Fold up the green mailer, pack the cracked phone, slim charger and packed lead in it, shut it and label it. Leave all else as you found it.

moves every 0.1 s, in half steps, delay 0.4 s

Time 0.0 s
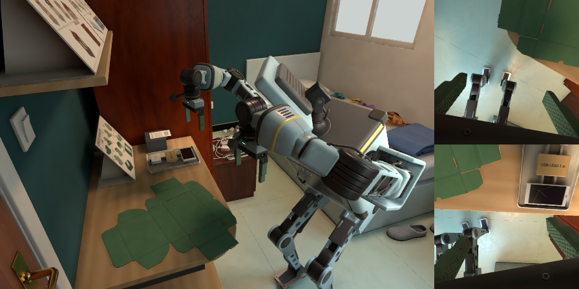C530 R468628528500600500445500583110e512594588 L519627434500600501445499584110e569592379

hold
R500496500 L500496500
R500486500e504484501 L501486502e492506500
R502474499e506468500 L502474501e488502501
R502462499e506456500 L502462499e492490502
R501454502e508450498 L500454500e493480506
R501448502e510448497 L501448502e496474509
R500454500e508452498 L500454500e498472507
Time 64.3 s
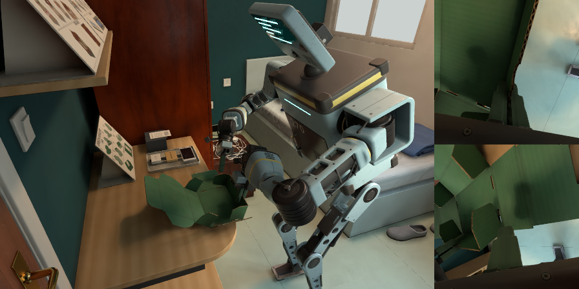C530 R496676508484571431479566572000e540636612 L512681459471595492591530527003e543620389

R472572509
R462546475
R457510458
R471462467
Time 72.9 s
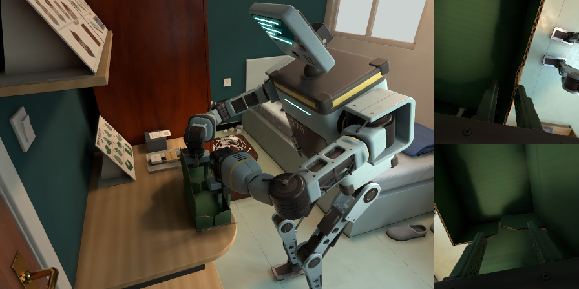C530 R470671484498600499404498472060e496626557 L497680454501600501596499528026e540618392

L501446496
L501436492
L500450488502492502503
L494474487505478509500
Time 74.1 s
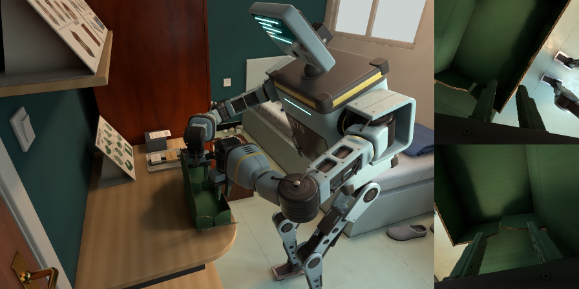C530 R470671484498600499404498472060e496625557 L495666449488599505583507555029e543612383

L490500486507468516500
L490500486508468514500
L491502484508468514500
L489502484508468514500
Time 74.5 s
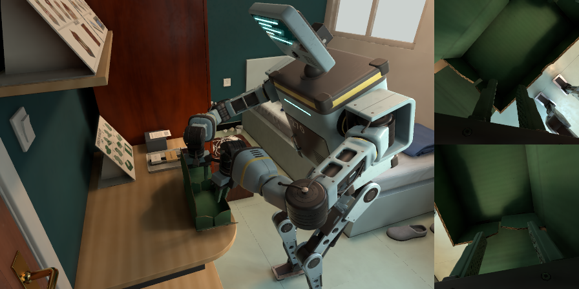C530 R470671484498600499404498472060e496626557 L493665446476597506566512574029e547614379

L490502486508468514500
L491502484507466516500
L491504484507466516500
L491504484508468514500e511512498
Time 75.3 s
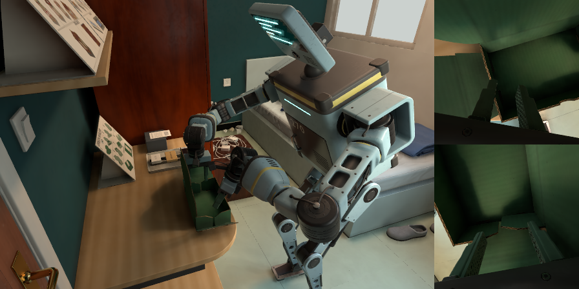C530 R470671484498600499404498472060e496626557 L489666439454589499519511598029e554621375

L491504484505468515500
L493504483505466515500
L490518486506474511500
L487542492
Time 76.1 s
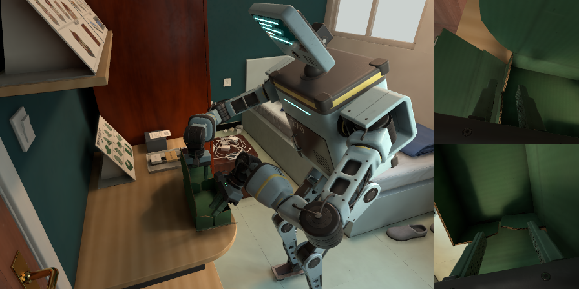C530 R470671484498600499404498472060e496626557 L486670432441579483473500596029e558629376

L497506506
hold
hold
hold
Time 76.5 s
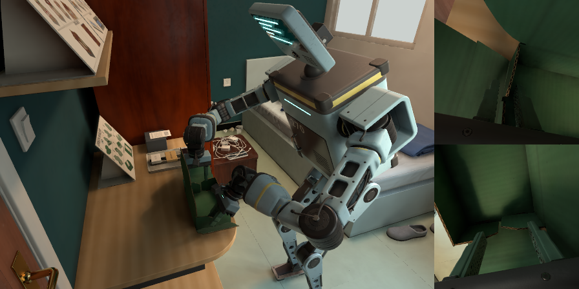C530 R470671484498600499404498472060e496626557 L483681432441579483472500596015e559633378

hold
R510504502
R513486504501500494480
R515450505501500496500
R513422506498502500460e484460509
R512438512492514499460e491468529
R506468521484526497500
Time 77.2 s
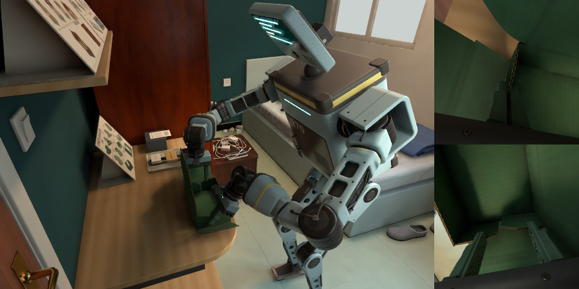C530 R470671484498600500404498472060e496626557 L483681432441579483473500596003e559633379

R502486525480532497500
R499486526480532497500
R502486525480532499500
R502486525480532499500
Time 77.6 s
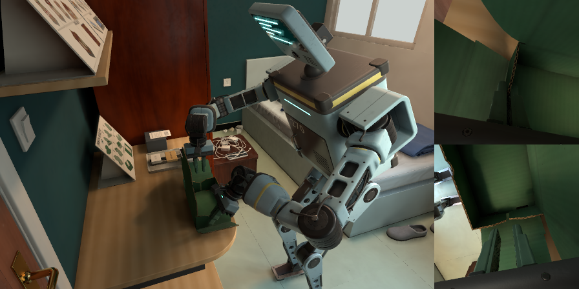C530 R474659486499600497403499476012e494620560 L483681432441579483473500596003e559633379

R499488526480532499500
R497488528480532499500
R497490528480532499500
R498490526480532499500
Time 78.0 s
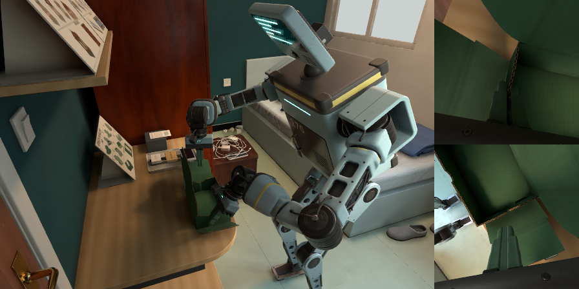C530 R474656491499598482400499500000e497622572 L483681432441579483473500596003e559633379

R495492528480532499500
R493492529480532499500
R491494529480532499500
R491496529480532499500
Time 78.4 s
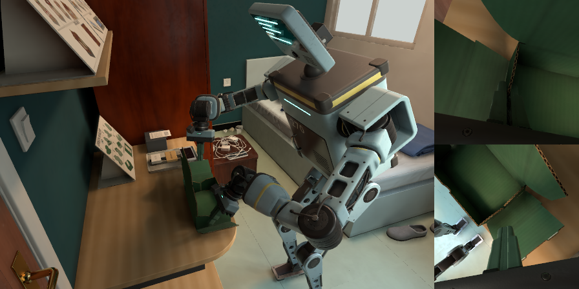C530 R473653498493594467404502527000e504624586 L483681432441579483473500596003e559633379

R489498529480532499500
R489498530480532499500
R489500530480532499500
R487502530480532499500
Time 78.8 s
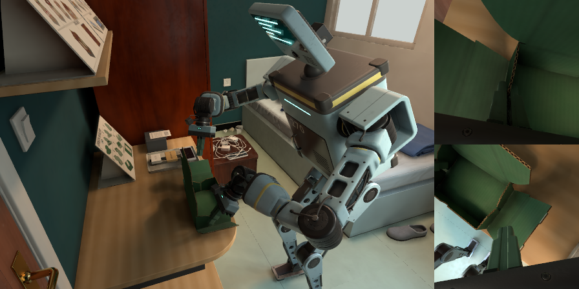C530 R472651503485589457412508547000e510625595 L483681432441579483473500596003e559633379

R485504528480532499500
R485506530480532499500
R485508528480532499500
R483512526480532499500e532488528
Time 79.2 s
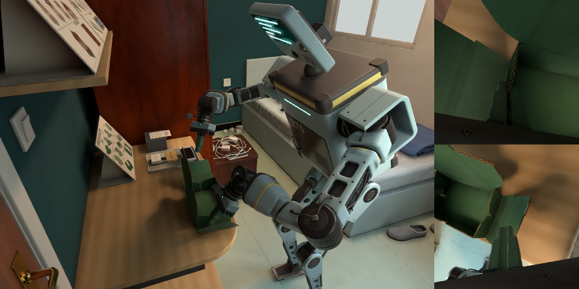C530 R469651510473581448428519567000e520624607 L483681432441579483473500596003e559633379

R482518519482532501500
R483524513482532501500
R484528507480532499500
R486530500480530499500
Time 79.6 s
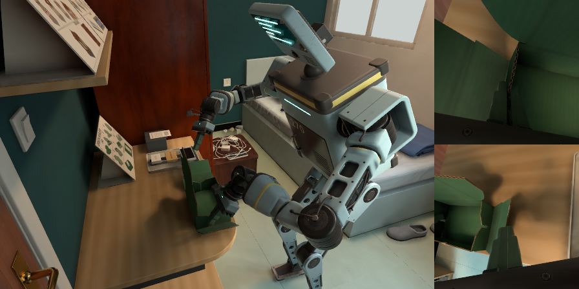C530 R466652516462574444444530577000e526622612 L483681432441579483473500596003e559633379

R485542491484526499500
R484552487488520500500
R490536490494510501500
hold
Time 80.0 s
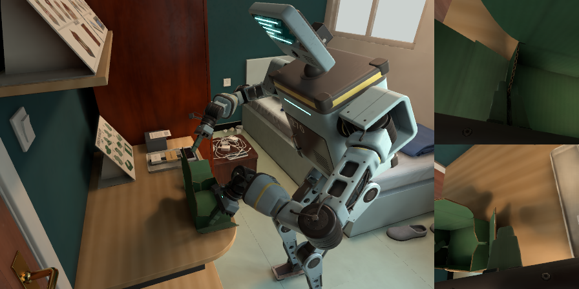C530 R462657519449566445464542583000e532625615 L483681432441579483473500596003e559633379

hold
hold
R501524470
R504544442500502500522
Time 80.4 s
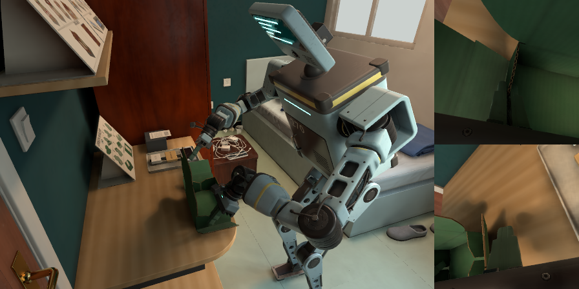C530 R459665517442561446476550583000e535635610 L483681432441579483473500596003e559633379

R508522443
R509488459500500500540
R509478469500500500532
R507482473500500500536
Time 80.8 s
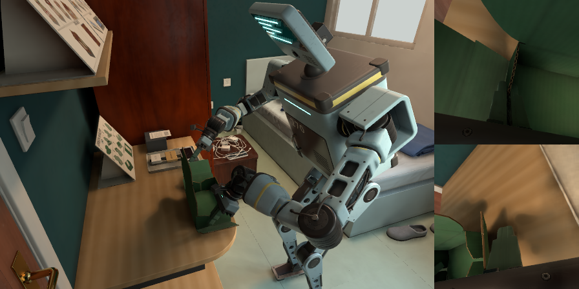C530 R460669513442561446476550583000e535638608 L483681433441579483473500596003e559633379

R508484467
R511482459500500500513
R511486457e482516466
R511494459
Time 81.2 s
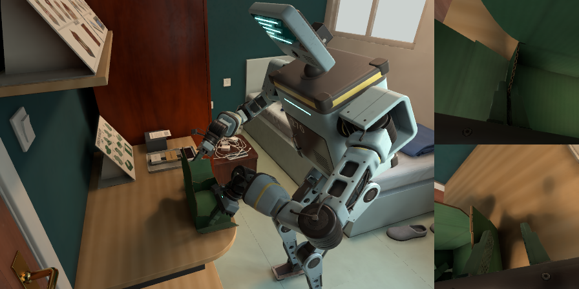C530 R462668504441561447477550583048e533645599 L483681432441579483473500596003e559633379

R508502463
R510508465
R510514467
R510520467500500500477
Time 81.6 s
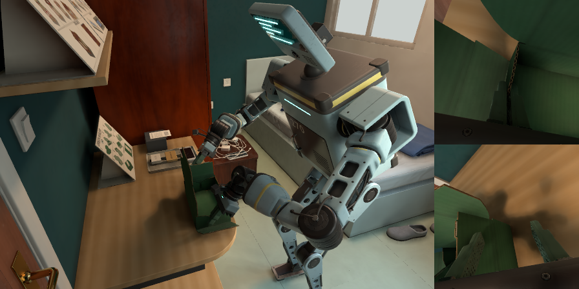C530 R464665496441561447477550584068e530649593 L483681432441579484473500596003e559633379

R510520465500498498500
R510518467500498498472
R508518477504500501500
R507522485512500502495
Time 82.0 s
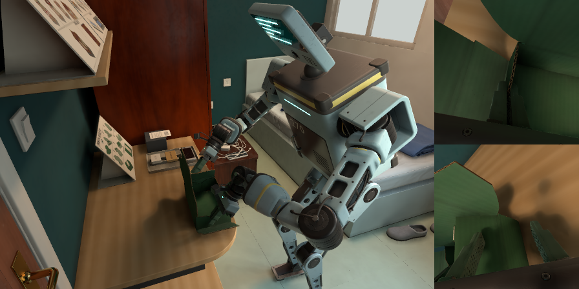C530 R466666489441561447477550584067e530653586 L483681432441579483473500596003e559634379

R503522492522498504500
R503524496532498506496
R502530498537500507500
R500532498541500507500e478498462
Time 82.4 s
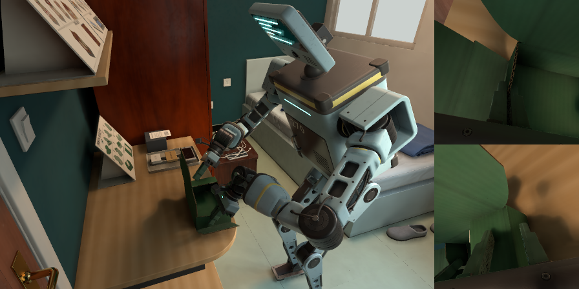C530 R467669482440561449477548585034e530657579 L483681432441579483472500596003e559634379

R500534500541500509500e478496462
R500532500539500509500e482498464
R502532502530500505500
R500526502520500503469
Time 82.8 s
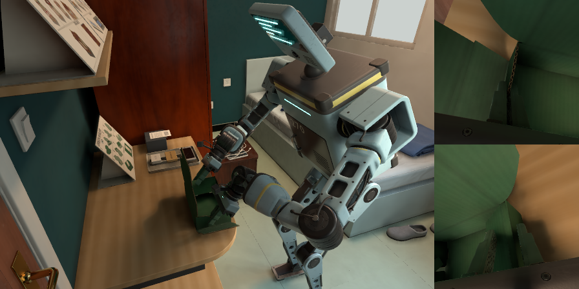C530 R468673481436568465474524594030e526657571 L483681432441579483472500596003e559634379

R499522508
R499512508
R499510504500500498500
R499510506
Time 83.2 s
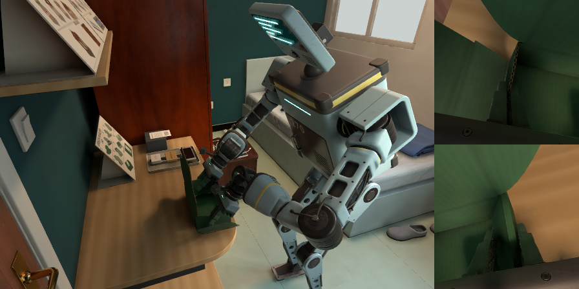C530 R468678481432570479474503596030e524656566 L483681432441579483473500596003e559633379

hold
hold
hold
R499516504502500498509 L497502504500500500509
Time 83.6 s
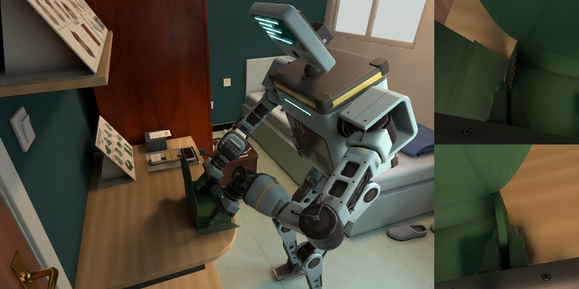C530 R467679483431570481473500596009e524656567 L483681432441579483472500596003e559633379

R499522504
R500526502
R500526502 L500500502500500500509
R500530502500502500509
R499532504
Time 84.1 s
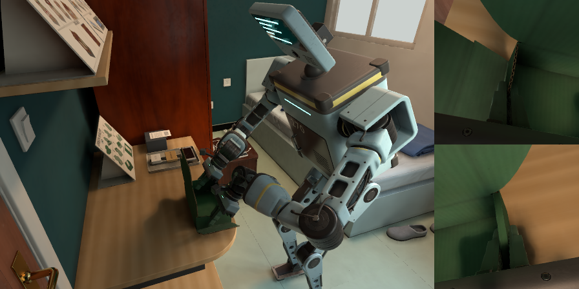C530 R467679483432570481473500596009e524656567 L483681432441579483473500596003e559633379

R497534504
R497536504
hold
hold
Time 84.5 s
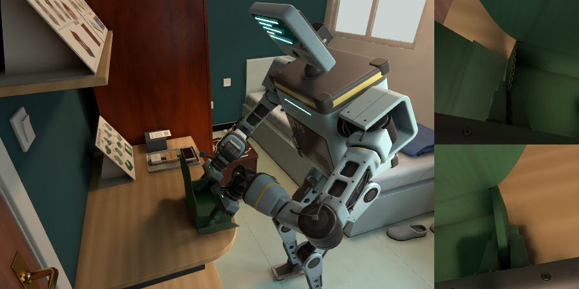C530 R467681483433571481473500596010e524657567 L483681432441579483472500596004e559634379

hold
hold
R495522503499500506504 L498502500500502498520
R495510503 L500494500
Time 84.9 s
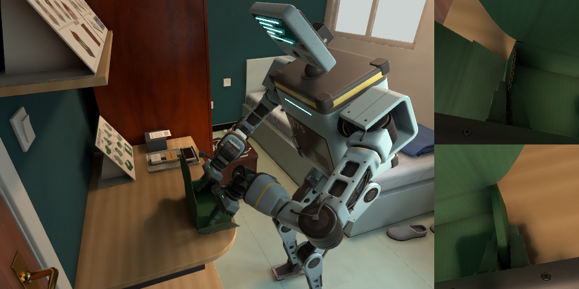C530 R468682483434573481473500596010e524657566 L483681432441579483472500596004e559634379

R496508501499500508500 L514458502500500500500
L528422503500498500495
L529414485e501462470
L523424461502500500495e516456454
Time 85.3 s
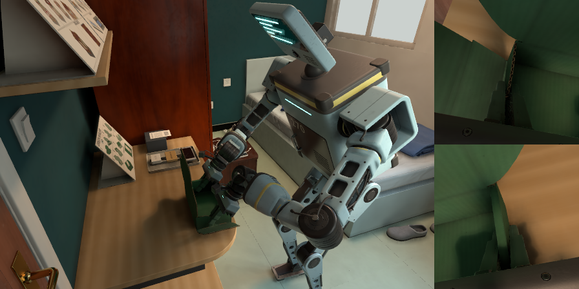C530 R468682483435573481473500596010e524657566 L483681433441579483473500596021e559633379

L515448438511500506495
L512470421522498512500
L511482415530498515495
L512488419532498516500
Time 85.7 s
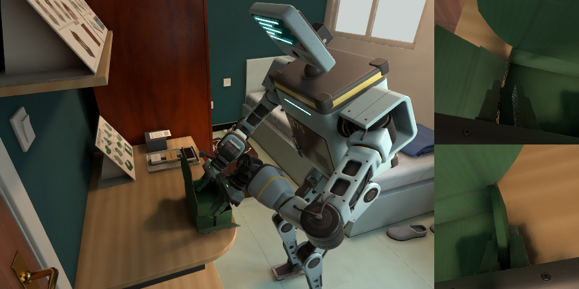C530 R468682483433572481473500596009e524657566 L488668432441579483473500596019e559629375

L510500421534498516497e609468444
L505516426534498516500e601470459
L499540437534498516500e581488478
L496556455530498515500e558504492
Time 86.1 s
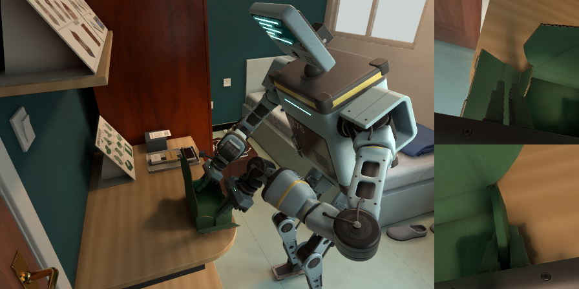C530 R468682483434572481473500596009e524657566 L492659417435576494473484595008e575623361

L498544475518498511500
hold
hold
L498502500
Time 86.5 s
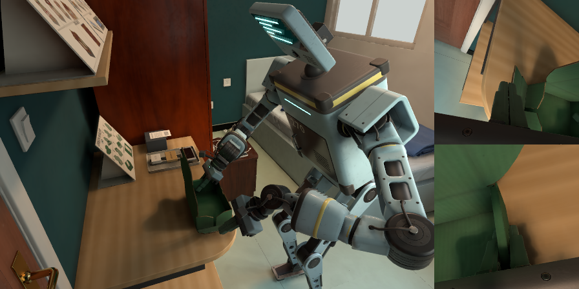C530 R468682483433572481473500596009e524657567 L493662401426566511475458587000e597618352

L495506503
L483524527
L471536552500500500522
L474512554
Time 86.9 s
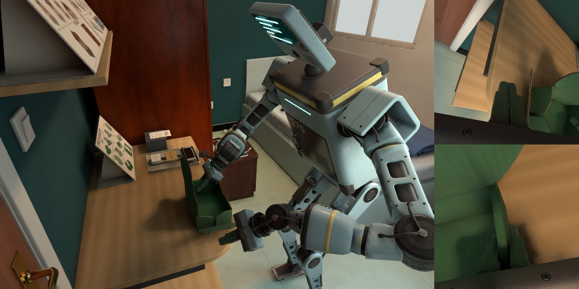C530 R468682483434572481473500596009e524657566 L493668398422561515477450583000e601619352

L482480544500498500540
L488470532500498500529
L491476531500500500533
L490480535e472504507
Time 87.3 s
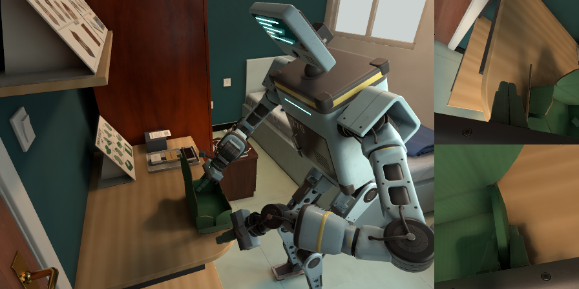C530 R468682483434572481473500596009e524657566 L490672404422561515477450583000e596625355

L487482542500500500511
L487488542
L487492540
L490502537
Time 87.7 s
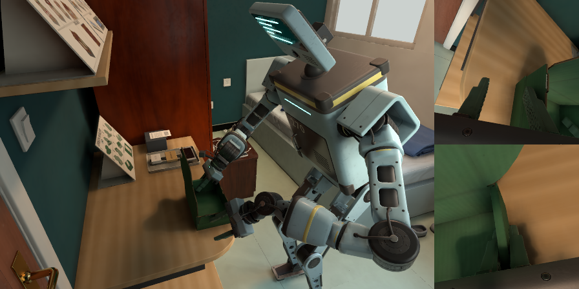C530 R468682483434572481473500596009e524657566 L487667412422561514476450583057e591628358

L490508535
L490516533
L492522533500502500477
L492522535
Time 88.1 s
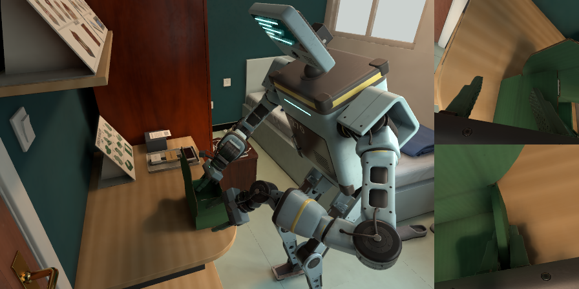C530 R468682483434572481473500596009e524657567 L484664421422561514476450583068e584631361

L492518535500502498471e480512521
L496514526496502497500
L497514516490500496466
L499520506479500494500
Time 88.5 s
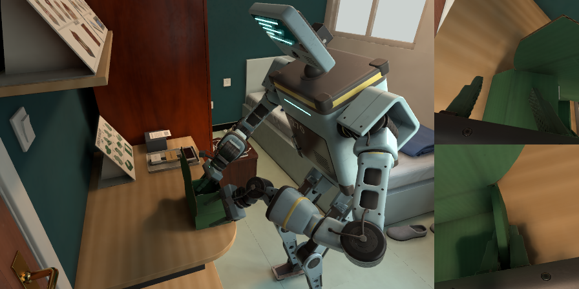C530 R468682483434572481473500596009e524657567 L482667427422561514476450583067e580635366

L497522504469500491489
L498526502463500490500
L499530504464502488500
L499532504464502488500e456498531
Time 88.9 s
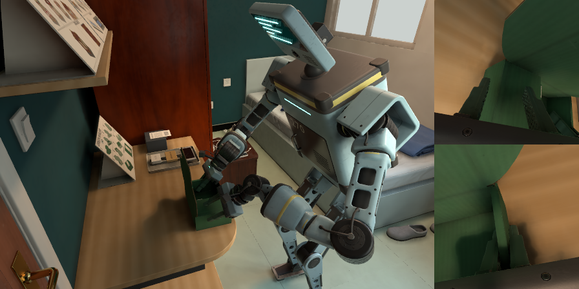C530 R468682483434573481473500596009e524657566 L481670433423562513476453585041e576638370

L499534504464500488500e458498531
L500534502471500491500
L500532500481502493469
L501524494
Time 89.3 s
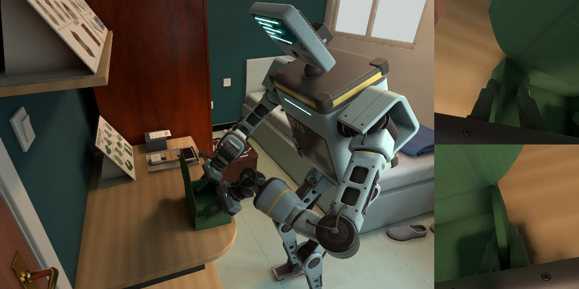C530 R468682483434573482473500596009e524657566 L481673433427568496473477594031e568638375

L502514490499500496500
R498510500 L501510492
L502512490
hold
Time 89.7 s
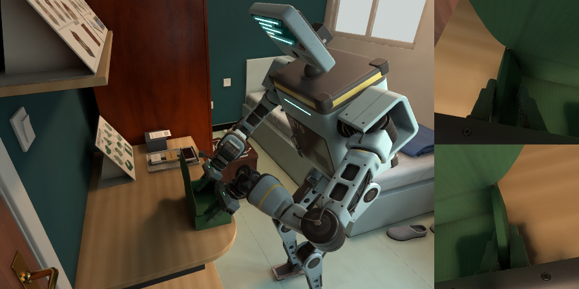C530 R468682483434573482473500596009e524657566 L481678434431570481473499596031e562638381

L501512492
hold
hold
hold
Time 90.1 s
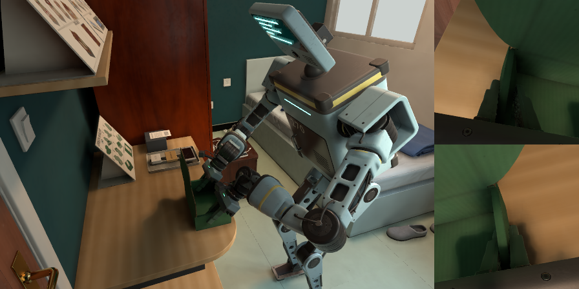C530 R467682483434573482474500596009e524657566 L481679433431570482473498596021e563638380

L501508492
L501504492
L501500494
L501498494
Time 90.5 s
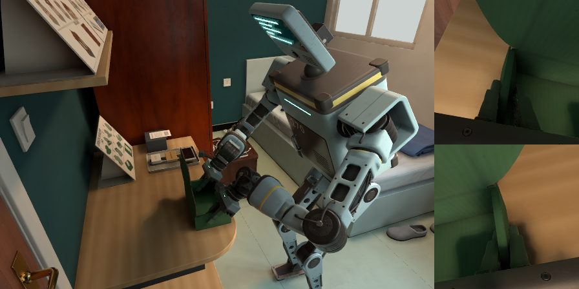C530 R467682483434573482474500596009e524657566 L481679433431570482473498596020e563638380

hold
L499500496
hold
hold
